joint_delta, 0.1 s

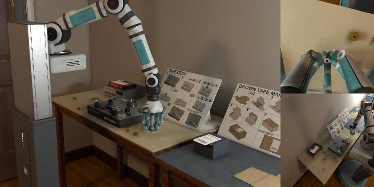R joints 53 59 100 1 22 -102, 364 -407 845, 0 0 -100, 68 74 1, 11, tips 0 -13 147, 12 -4 147, 8 11 147, -8 12 148, -13 -4 147. Torso joints 843. Base. Camera -732 -1683 1484, 60 76 -26, 78 -62 0

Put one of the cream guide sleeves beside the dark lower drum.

R499460523499518502489t500507496i492503495m494493495r506490494l510503494
